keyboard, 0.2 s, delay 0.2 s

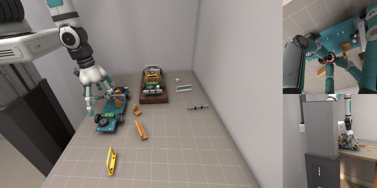R -197 305 463, 14 99 -3, 99 -13 11, 22, tips 0 -20 132, 97 -32 141, 11 15 133, -11 15 132, -97 -32 141. Base. Camera 406, -6 55 84, 99 11 0

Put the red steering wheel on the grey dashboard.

> d18 r8 w6 i1 q11 l6 x15 ring -1 0 1
